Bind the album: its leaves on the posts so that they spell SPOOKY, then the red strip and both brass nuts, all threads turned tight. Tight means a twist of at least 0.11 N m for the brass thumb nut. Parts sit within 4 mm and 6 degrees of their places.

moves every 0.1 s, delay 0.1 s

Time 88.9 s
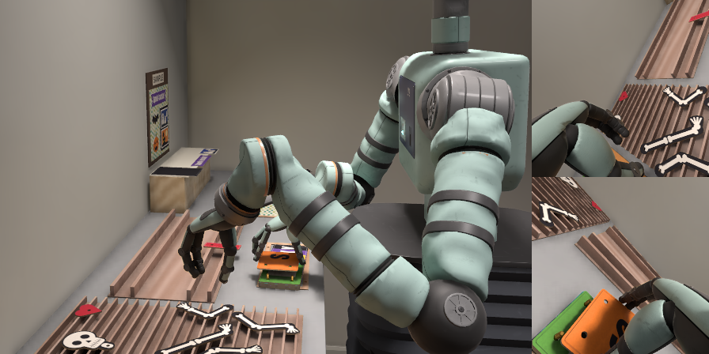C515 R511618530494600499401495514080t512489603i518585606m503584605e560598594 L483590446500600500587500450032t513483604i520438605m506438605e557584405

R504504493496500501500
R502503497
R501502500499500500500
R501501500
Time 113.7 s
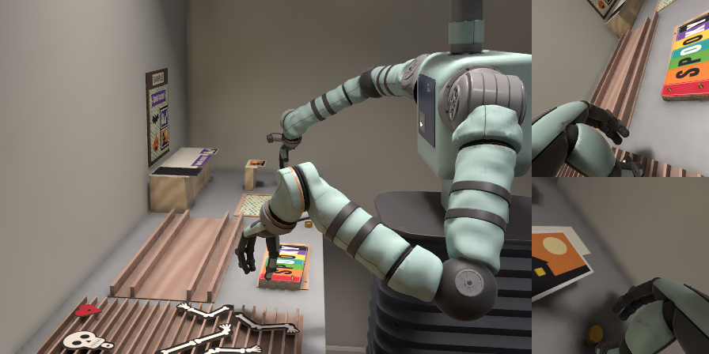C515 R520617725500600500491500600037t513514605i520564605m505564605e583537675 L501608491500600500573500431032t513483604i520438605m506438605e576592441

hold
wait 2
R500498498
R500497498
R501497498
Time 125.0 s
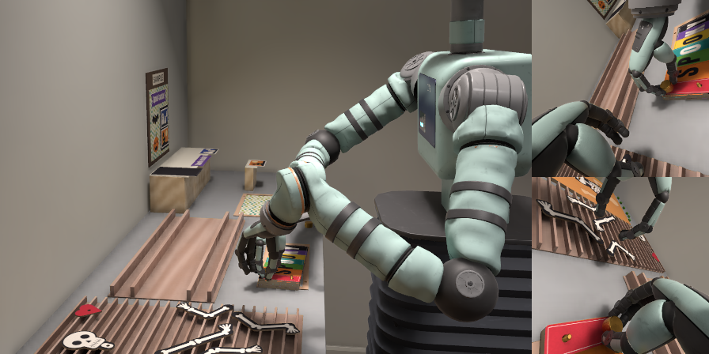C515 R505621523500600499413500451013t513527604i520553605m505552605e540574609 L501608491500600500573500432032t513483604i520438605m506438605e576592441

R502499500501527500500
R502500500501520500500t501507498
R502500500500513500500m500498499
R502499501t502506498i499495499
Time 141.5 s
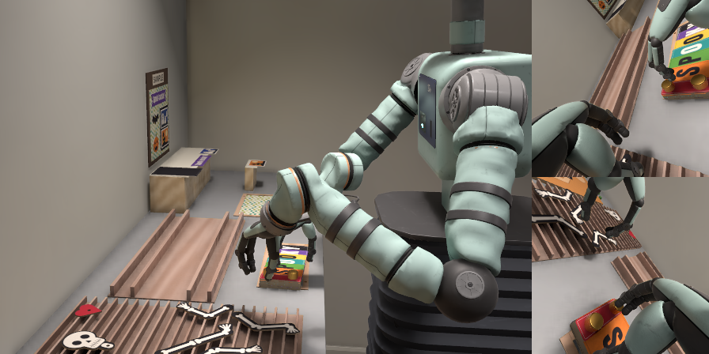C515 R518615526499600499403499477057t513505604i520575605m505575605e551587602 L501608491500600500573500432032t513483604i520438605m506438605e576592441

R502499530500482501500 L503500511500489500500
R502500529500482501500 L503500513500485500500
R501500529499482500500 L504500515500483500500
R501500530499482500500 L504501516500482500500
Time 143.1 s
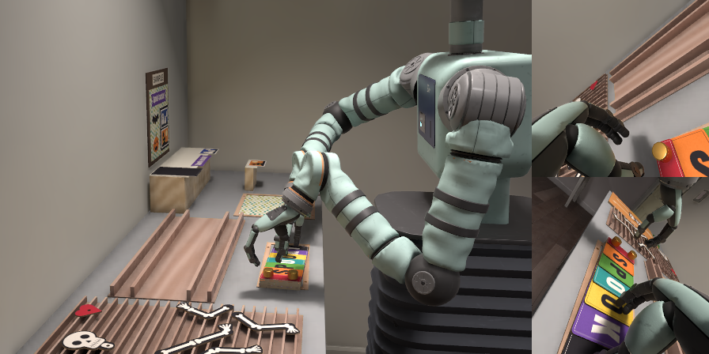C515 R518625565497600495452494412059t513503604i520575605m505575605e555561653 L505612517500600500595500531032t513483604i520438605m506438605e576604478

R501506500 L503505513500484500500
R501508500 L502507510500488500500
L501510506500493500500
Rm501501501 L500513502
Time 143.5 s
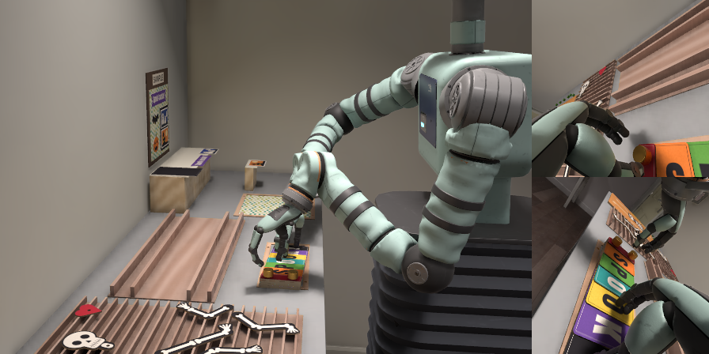C515 R518625564496600494452493412059t513503604i520576605m505575604e555562653 L506615522500600500586500551032t513483604i520438605m506438605e576604489

L500512499
Rt500500501 L500510499
L500506499
Rt500500501m501502502
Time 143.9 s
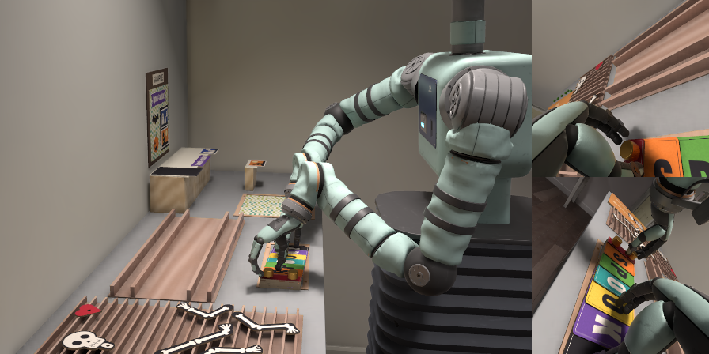C515 R518625564496600494452493412059t513503604i520575605m505575604e555562653 L506621523500600500586500552032t513483604i520438605m506438605e577604487

hold
hold
Rm500503502
hold
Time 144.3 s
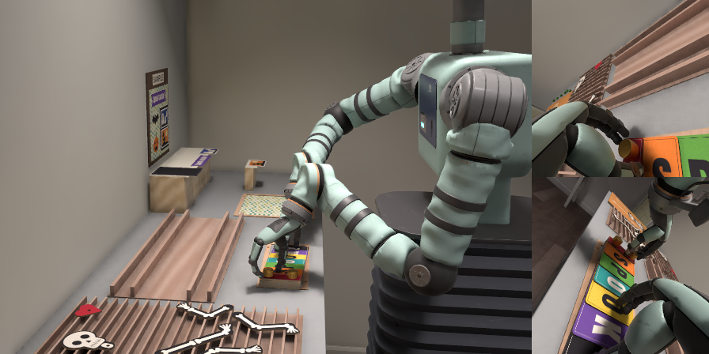C515 R518625564496600494452493412059t513503605i520575605m505575605e555561653 L506621522500600500586500552032t513483604i520438605m506438605e577604487

Ri499501501
Rm501504502 L499498500
Rt499499499i499501500
hold
L500499499
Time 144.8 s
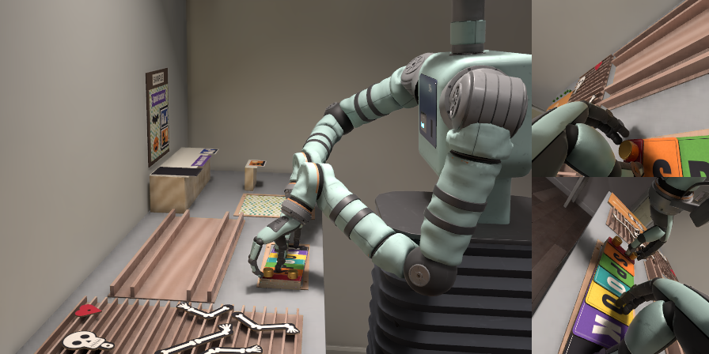C515 R518625564496600494452493412060t513503605i519576606m505575605e555562653 L506621523500600500586500552032t513483604i520438605m506438605e577604487

Rm501505502
Ri501499500 Lt500498500i500501500m500502500
L500499498t500495500i500507500m500505500
Li500505500m500505500
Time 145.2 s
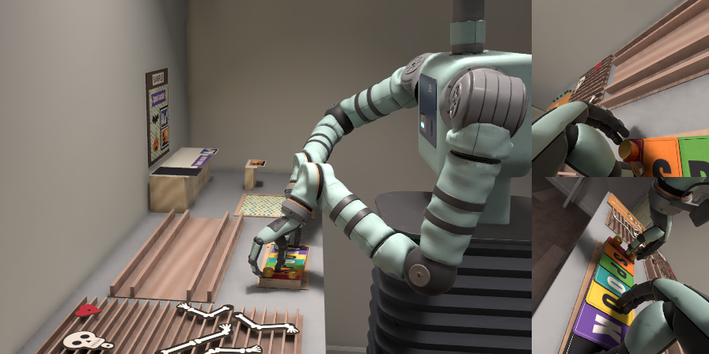C515 R518625564496600494452492413060t513503604i520576605m506575605e555562653 L506621523500600500586500552030t513482604i520439605m505439605e577604487

Rm500505502 L500499498t500496500i500505500m500505500
Lt500496500i500505500m500505500
L500499499501505500500t500496500m500505500
Rt499499501m500506502 L500499499501513500500t500496500e494499478
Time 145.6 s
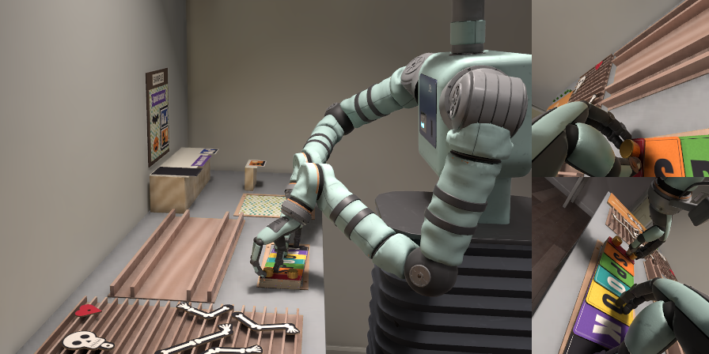C515 R518625564496600493452492413060t513503604i520576605m505575605e555562653 L506621522500600500586500551018t513477604i520446605m505445605e577604487

L501498499500523500500t500498499i500501499m500501499e486495460
L501498499500531500500t500498499i500502499e479490446
L500498499500538500500t500495499i499505499m500503499
L499498499500544500500
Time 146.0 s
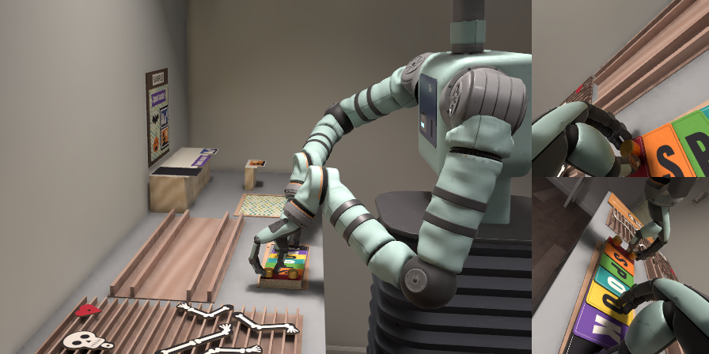C515 R518625564496600494452493412060t512503605i520576605m505575606e555562653 L506621522500600499600501506016t513475604i520446605m505447605e569600464

L499498499501545500500
Rm501506501 L499498500501545499500i500504499
L498498500501543499500
Rt500499499 L498498500501540500500
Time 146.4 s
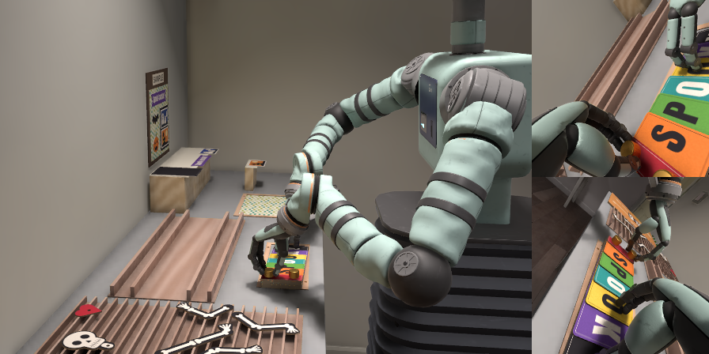C515 R518625564496600494452493412060t512503605i520576605m506575606e555562653 L506621522500600499586500449015t513476605i520448605m506449605e560589446

L499498501501538500500
Rm500506501 L498498501500537500500
L498497501500537500500
Rm499506501 L498497501501538500500
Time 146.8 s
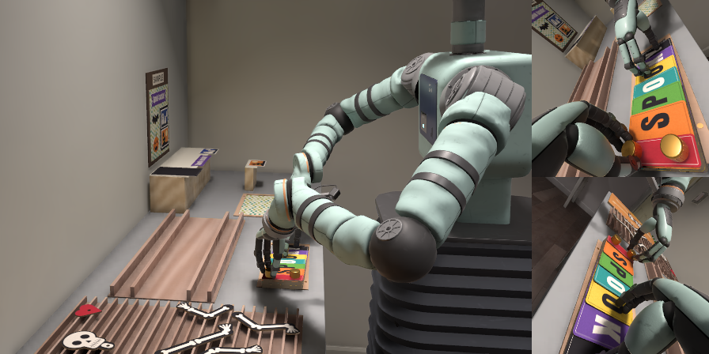C515 R518625564496600494452493412060t512503604i520576605m506576605e555562653 L506621522500600499544499410015t514476605i520448605m505449605e551575437

L498498501501540500500e479485508
L499498502500541500500
L499498502500543500500
L499499501500546500500
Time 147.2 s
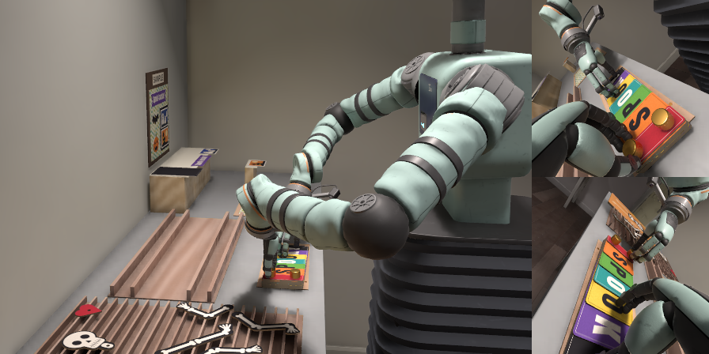C515 R518625564496600494452493412060t512503604i520576605m506576605e555562653 L505621522500600500485499401014t514476605i520447606m505450604e541568439

L499499501500549500500
Rm499505501 L499499500500552500500
Ri500499500 L499499500500553500500
Rt500499501m498505501 L499499500500553500500t500497499
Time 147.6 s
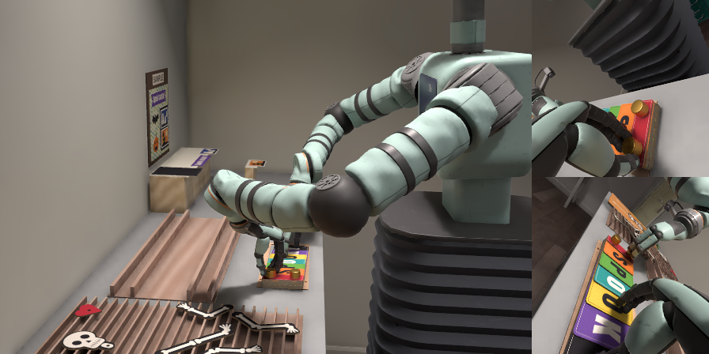C515 R518625564496600494452493412061t512503604i520576605m506576605e555562653 L505621522500600501421500439014t513474604i521445606m505449605e530565452

L499500500499553501500
L499500500499553501500
Ri500498500 L499500500499553501500
Rm500502501 L498499500499553501500m500502499
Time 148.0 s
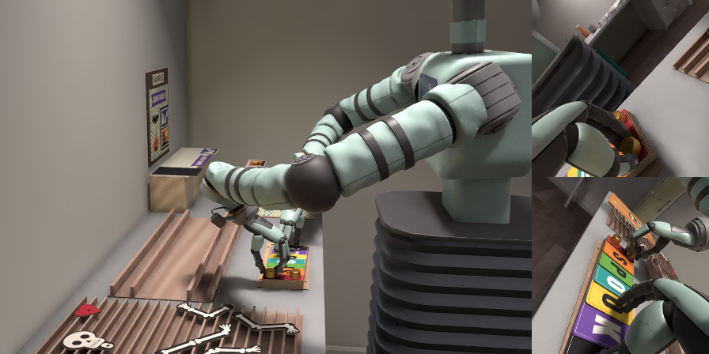C515 R518625564497600494452494412062t512503605i520576605m504579605e555561653 L506621522500600501401500514014t513473604i521444606m505448605e522561469

Rt501499500m500500501 L498499500500553501500e493490523
Rm501499501 L498500500500553501500e493487517
L498499500499553501500t501499500e493485513
Ri499499500m501498501 L499499500500552501500e495489507
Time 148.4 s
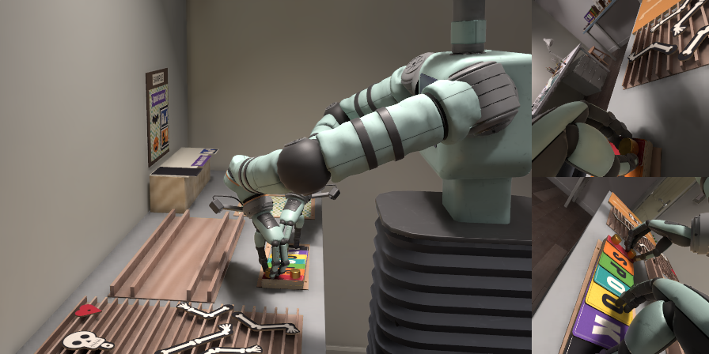C515 R518625564496600494452493412062t512503605i520575605m504579605e555561653 L506621522500600501441500581015t513473604i521445606m505446605e519556478

L499499501500547501500e497493501
Rt500500499m501497500 L499499501500540501500
Rm501497500 L499499501500531501500e501501495
Rm501496500 L500499501500522501500t501497499m500505498e499497497
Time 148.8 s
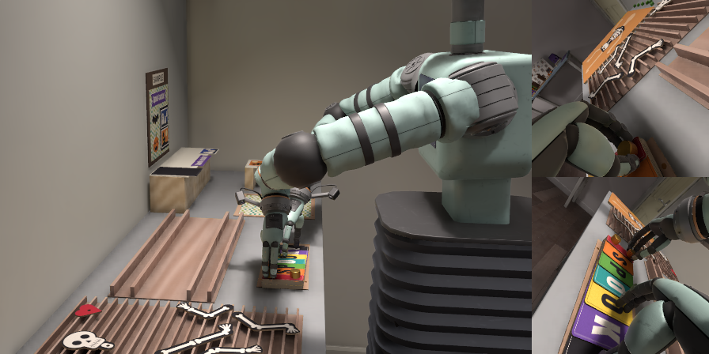C515 R518625564496600494452493412062t513502604i520575605m505579605e555562653 L506621522500600500508500600014t513474604i520448605m505446605e517553478

Rt500501500i500501500 L500499501500512500500m500505498
Rt500502500m501495500 L500499501500505500500m500505498
hold
Rt500502501m501494501
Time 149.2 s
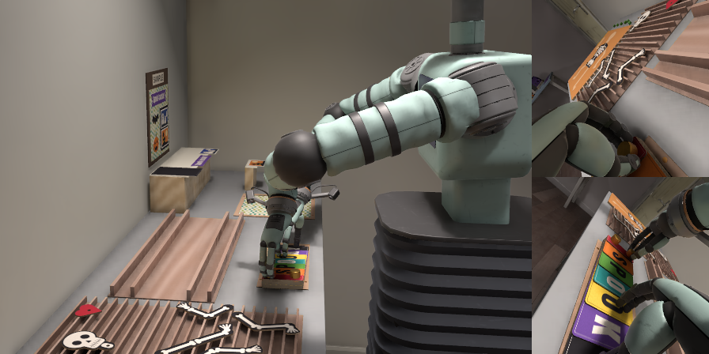C515 R518625564497600494452493412062t513502604i520575605m505578605e555562653 L506621522500600500519500598014t513474604i520448605m506447605e517553477

Lt501497500i499502500m500504499
Rm501494501 L499499503t500499500i500501500m500502500
Ri500500501 L499499504500499501500t500501500i500499500m500499500
L499498504500494501500
Rt500503500 L500498503500488500500t500502500i500498500m500499499
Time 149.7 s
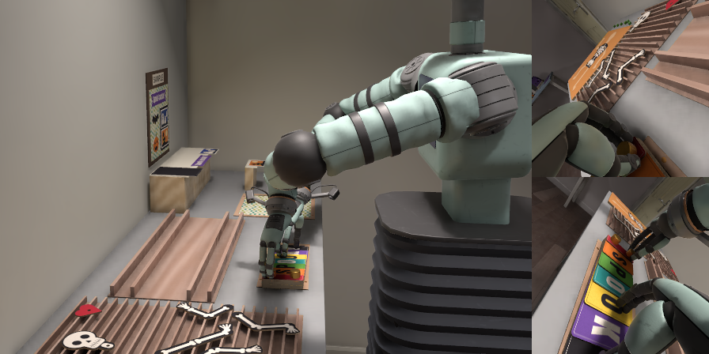C515 R518625564496600494452493412062t513502604i520575605m506577605e555562653 L506621522500600500518500598015t514475604i520448606m506445606e517553478

Rm500494500 L500499502500479500500t500503500i500498500m500499499
Rt500503500 L500499502500469500500t500505500i500495500m500498499
L500498501500461500500i500493499m500498499
L500499501500455500500t499503500
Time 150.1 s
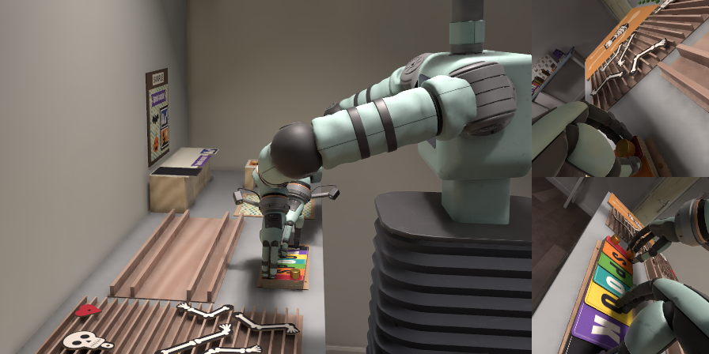C515 R518625564496600494452493412060t513502604i520576606m506575605e555562653 L505621523500600500478500598025t513479604i520443606m506439606e516549482

Rt500504501i501500500 L499499500501451500500
L499499499501449499500i499500500m499500500
Ri501499499 L499499499500449499500t500501500i500501501
Rm499497500 L499499499500450500500
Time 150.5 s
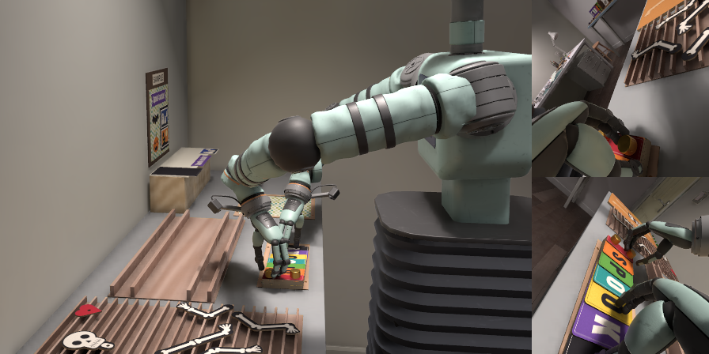C515 R518625564497600494452493412060t513503605i520576606m506574605e555562653 L505621523500600500423500563029t513481604i520438605m506439605e515548481

Rm499497501 L500498500501450500500i500502500
Rt500504500m499498501 L501498499501450500500
L500499499501450500500
L500499499501450500500
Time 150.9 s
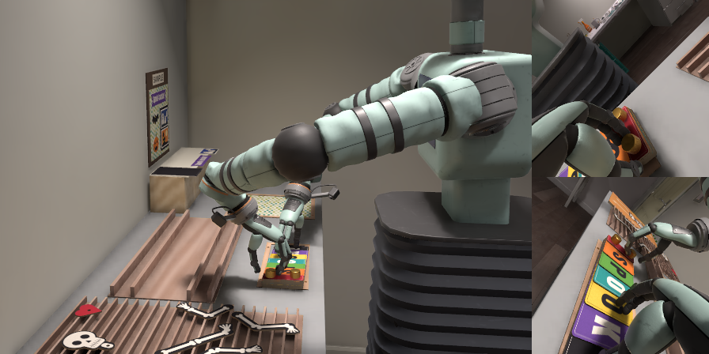C515 R518625564497600495452494412060t513502605i521575605m506574605e555562653 L505621523499600500400499490029t513481604i520440605m505439605e517549468

Ri499500501m499499502 L501498499501450500500e514499460
L501498500501450500500
L501499500501452500500
Rm500500501 L502499500501456500500e513491472
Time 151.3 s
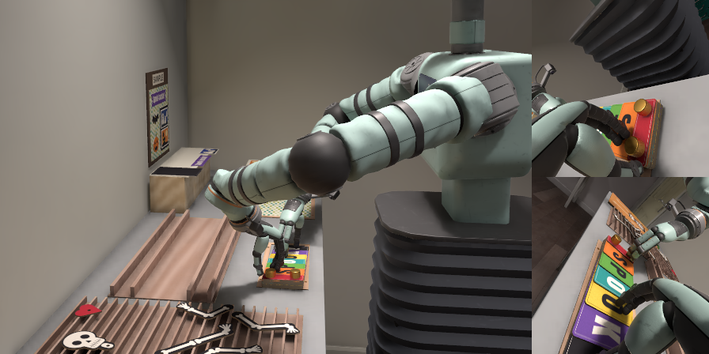C515 R518625564496600494453493412060t512503605i520576606m505574605e555562653 L505621523500600499444499417029t513481604i520440605m505439605e525548447

Rt501504500 L501499500501461500500
L501500500501465500500
Rm500500501 L500500500500467500500
L500499500500468500500
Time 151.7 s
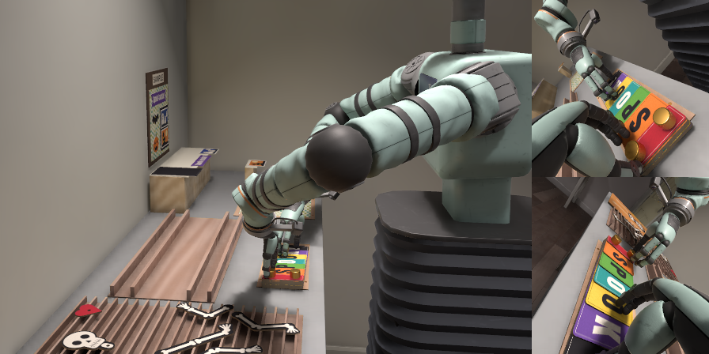C515 R518625564496600494453493412060t512503604i520576606m505575605e555561653 L505621523500600499494499400029t513481604i520440605m505439605e528543441

Rm500500501 L501498500501469499500
Rt501505500 L500498500501469500500
Rm500501501 L499499499500469501500
Ri500499499 L499499499500470501500
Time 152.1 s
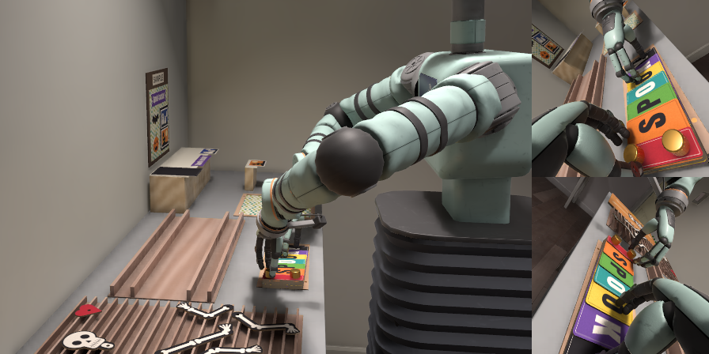C515 R518625564496600494453493412060t512503604i520576606m505575605e555561653 L505621522500600500540499409030t513482604i520440605m505439605e532546437

L499499500500468500500
Rt501503501 L500499500500465500500
L501499500500460500500
Rt501502501 L501500500500455500500t500498500
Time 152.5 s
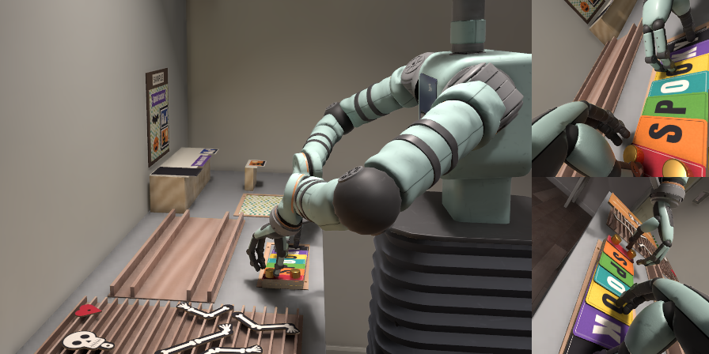C515 R518625564496600494452493412058t513504604i520575605m505575605e555561653 L505620522501600500583500445030t512482604i520440605m505439605e539563439

Ri500501501m500502502 L501501500500452500500t500499500
L501500500499451500500
L500500501498455500500
Rt501501500 L500501501498462500500e519540543
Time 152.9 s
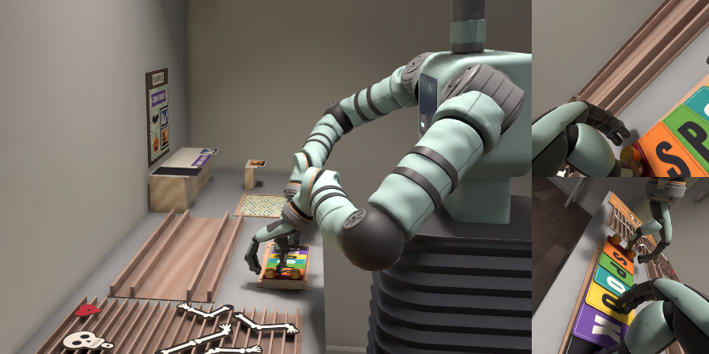C515 R518625564496600494452493412058t513504605i520576605m505575605e555561653 L505621522501600502600499505029t513481604i520440605m505439605e543578449

L501501500499471500500
Rm500502501 L501500500499480500500
L501500499499489500500
Rt501500500m500503501 L501500499499496500500e509507510
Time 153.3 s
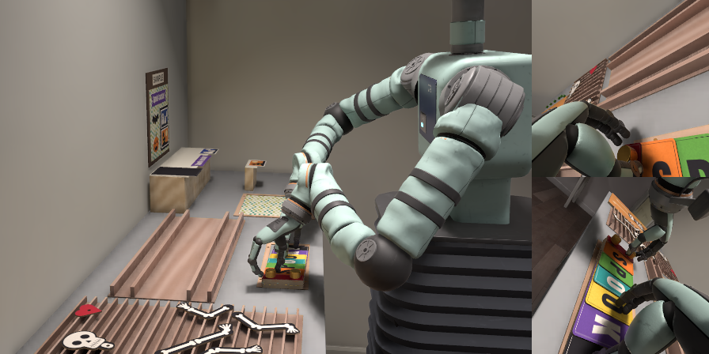C515 R518625564496600494452493412058t513504605i520576606m506575605e555562653 L505621523500600501587499549029t513481604i520440605m505439605e551592465

Rt500499500i500499499
hold
L500500500
Rt500499500
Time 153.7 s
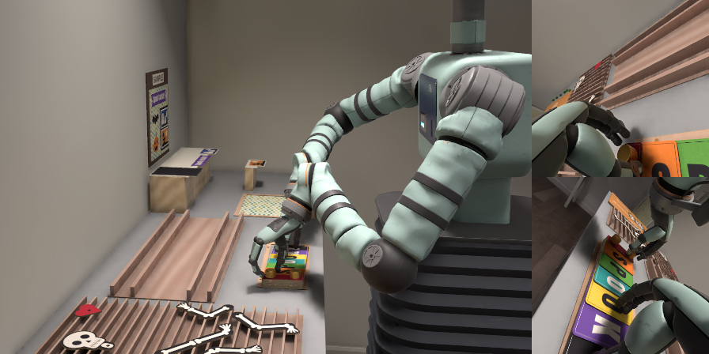C515 R518625564496600494452493412058t513504605i520575605m506575605e555561653 L506621523500600500585500552029t513481604i520440605m505439605e554594467

Ri500501501 L501499499t500496500i500504500m501504500
Rt500498500 L503500497t500495500i500505500
L504500497i500505500m500504500e507504500
Rm499504501 L502500498t500496500i500505500m500505500
L500499499499502500500t500496500i500503500
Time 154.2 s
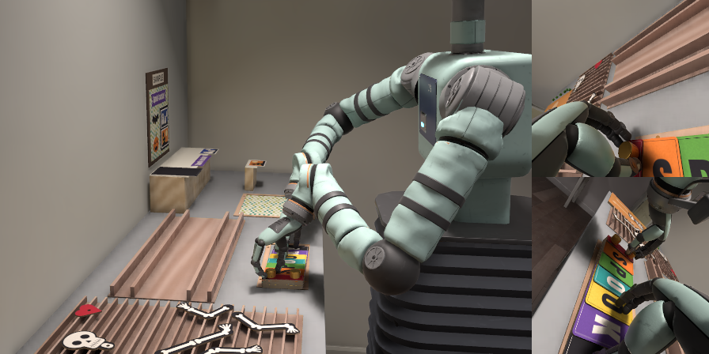C515 R518625564496600494452493412058t513504605i520576606m506575605e555561653 L507621522500600500586500552021t513477604i520445605m506443605e555595467

Rt500497500 L500499499499509500500t500498500i500501500m500501500e494494488
L500499499500518500500t500497499i500501499
L501499499500527500500t500495499i499503500m500502500
Ri500499499 L500498499500535500500
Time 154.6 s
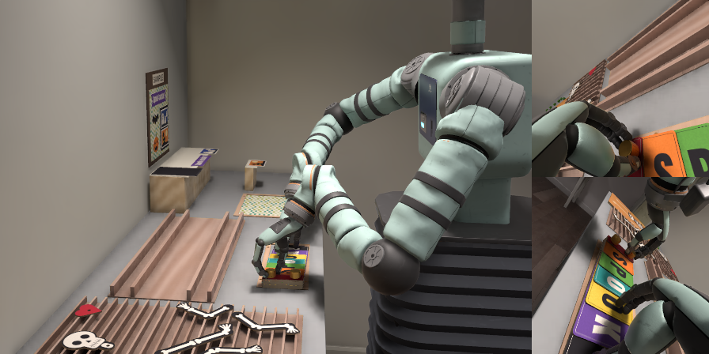C515 R518625564497600494452493412058t513505605i520576606m505575605e555561653 L507621522500600499592500539017t513476605i520447605m505446605e552592461

Rt500496499 L500498499500544500500i499504499m500502499
Rt500496500 L500498499500548499500t500495499i500505498m500502499
L499497500501547499500e486452465
Rt500496500i500501501m500505502 L499497500501544499500
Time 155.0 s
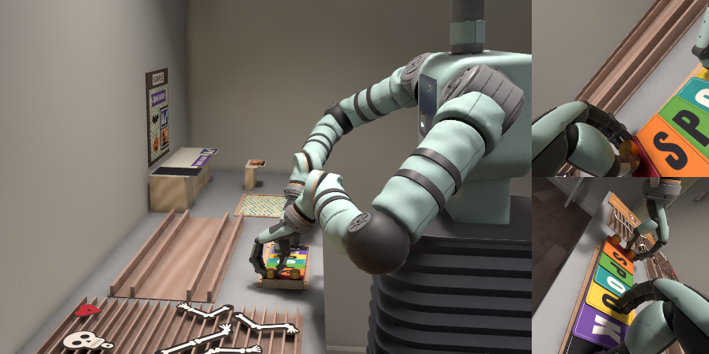C515 R518625564496600494452493412059t513504604i520575605m505575605e555562653 L507621521500600499598500478015t513474605i520447606m506447605e543574443

L499498500501539500500
L499498500501534500500
L499498500500530499500
L499498500500527499500
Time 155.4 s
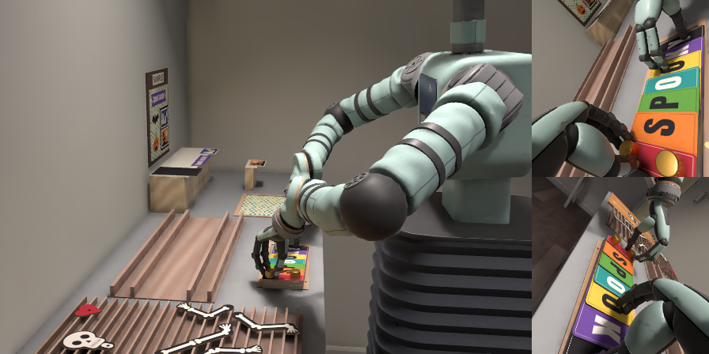C515 R518625564496600494452493412060t513503604i520576606m505575605e555562653 L506621521500600499568500427014t513475605i521448605m506447605e539558435

Rm500506502 L499498501501524500500
L500498501501523500500
Rm500506501 L500498501500523500500
L500498501500524500500
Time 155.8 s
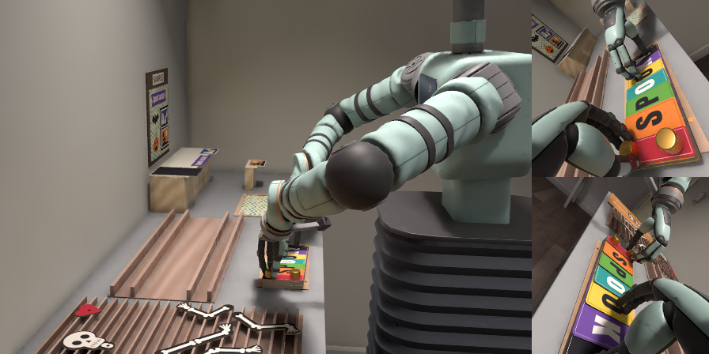C515 R518625564496600494452493412060t513503604i520576606m505575605e555562653 L506621521500600500536500407014t513475605i521448605m505447605e533547436

Ri501499499 L499498501500525500500
L499498501499527500500t499494499i499503500
Rm500507501 L500498501499529500500
Ri500501500 L501498501500531499500
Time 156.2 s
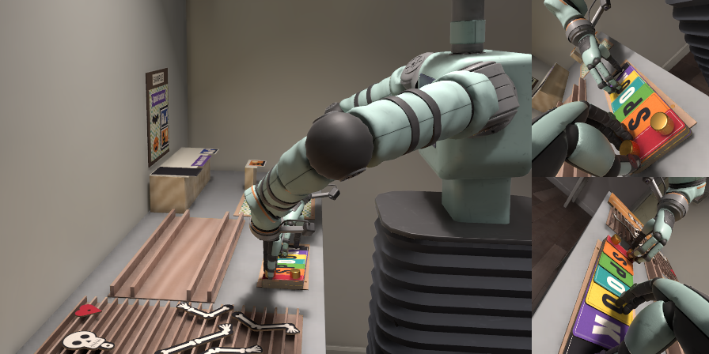C515 R518625564496600494452493412060t513503604i520575605m505575605e555562653 L506621521499600499498499400014t514475605i521448605m506448605e527540441

Rt500497500m501507501 L501499501500535499500t498495498i499503499m499500500
L501499501500540500500t498496498i499502499m500499500
L500499501500546500500
L499499501500551500500t499496499e483505539
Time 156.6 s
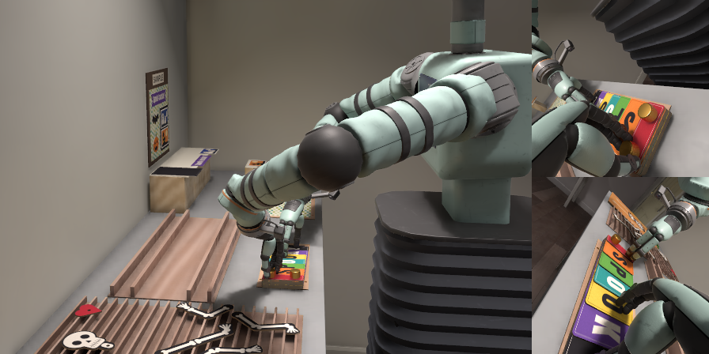C515 R518625564496600494452493412060t513503604i521576605m505575605e555562653 L506621521500600500440500420015t513475604i520448605m505447605e523547451

Rt499498500 L500499501499552500500t499494498i500503499m500502499
L500499501499552500500i500504499
L500500501499552500500t499494499
L501500501499553501500m500502500
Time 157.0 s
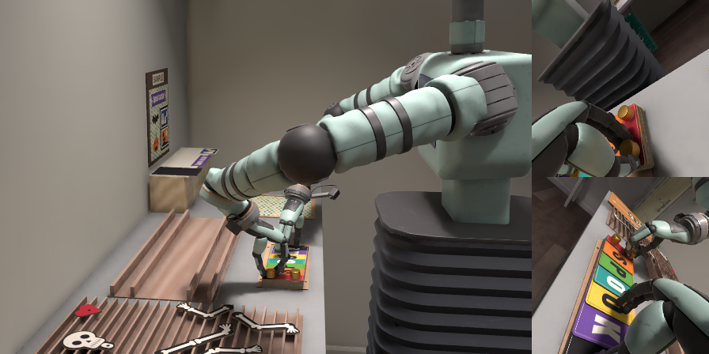C515 R518625564496600494452493412060t513503605i521576605m506575605e555562653 L506621522500600501403500476015t513475604i520447605m505447605e518548464

Rm500507502 L501499501499553501500e494496535
L501500501499552501500
L501500501499552501500
L501499500499553501500
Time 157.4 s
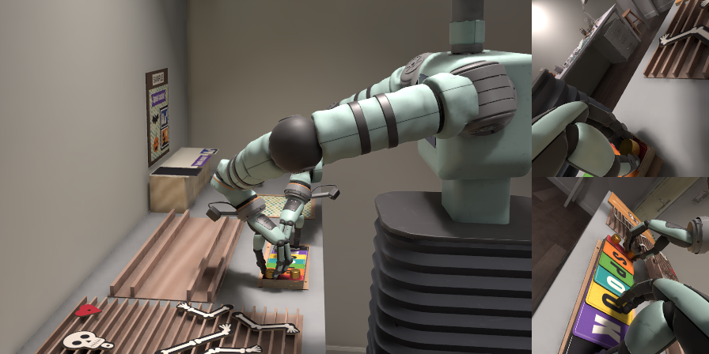C515 R518625564496600494452493412060t513503605i520576605m505576605e555562653 L506621522500600500420500561014t513474604i521447606m505447605e515547480

L501500500500552501500e499498510
L500500500500549501500
L501500500499543501500
Rm500507501 L501500500500535500500t500496499
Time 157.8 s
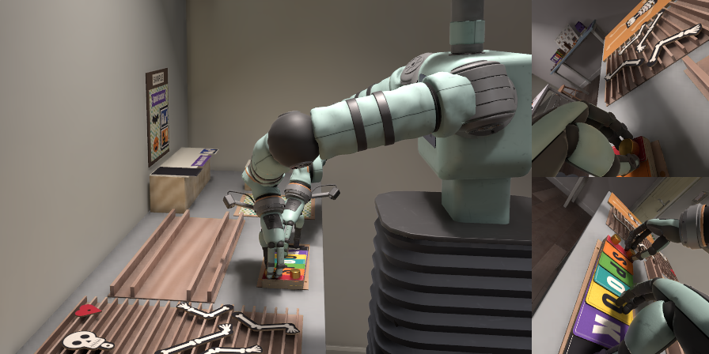C515 R518625564496600494452493412060t513503605i520576605m505576605e555562653 L507621522500600500484500599014t513474604i521447606m505447605e515547482

L500500500500526500500
Rt499497499 L500500500500517501500
Lt500497499
hold
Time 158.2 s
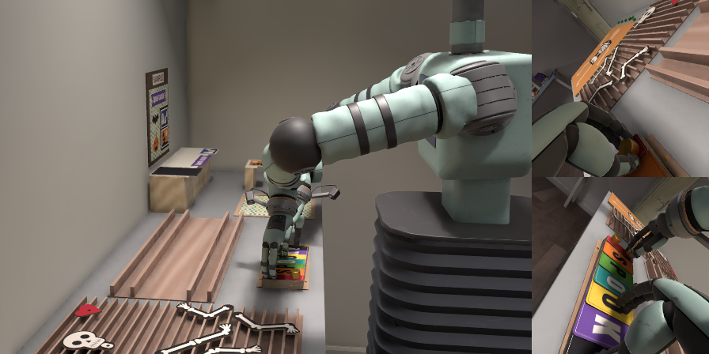C515 R518625564496600494452493412060t513503604i520576605m505576605e555562653 L507621522500600499518500598014t513474604i521447606m505447605e516548479

hold
Lt500498500i499503500m500501500
L500499500501499500500t500499500i500501500m500501500
Rt499497500 L500499500501493500500t500501500i500499500m500499500
Rm501507501 L500500500500485500500t500502500i500499500m500498500
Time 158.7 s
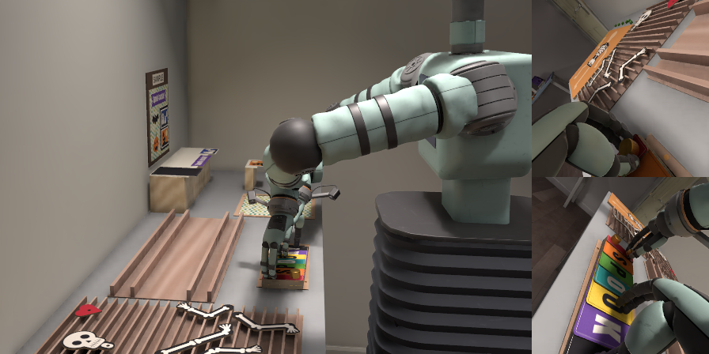C515 R518625564496600494452493412060t513503604i520576605m505576605e555562653 L507621522500600500516500599015t513474605i521446606m505447605e515548480

L500500501500476500500t500502500i500498500m500497500
L500499501500467500500t500503500i500497500m500497500
Rt499497500 L500499500500458500500t500505500i499494499m500494500
L499499499500452500500t500505500
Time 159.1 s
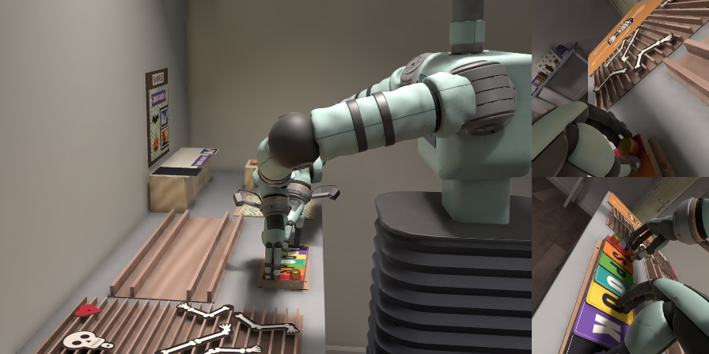C515 R518625564496600494452493413060t513503604i520576605m506576605e555562653 L507621522500600500482500598020t512477605i521443606m505444605e515546482

L499499499500449500500i499498499
L499499499501449500500
L499499498501449500500
Rm500506501 L500499498501448499500
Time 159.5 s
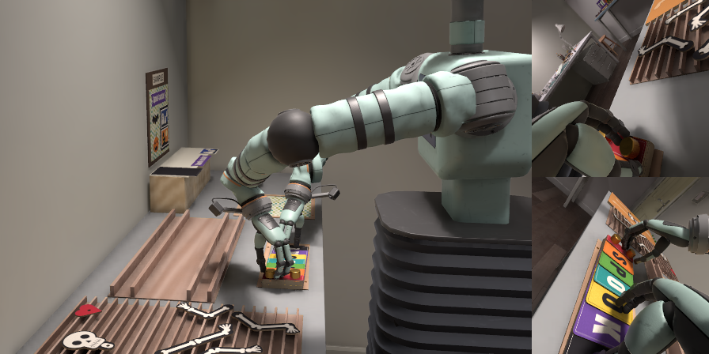C515 R518625564496600494452493413060t513503604i520576605m506576605e555562653 L506621522499600500418499558029t512481605i520440605m505439605e515545480

Rt499496500 L500499499501448499500m500501500
L500499499500448499500
Rt499496501 L500499498500449500500
L500498499501449500500e513499458
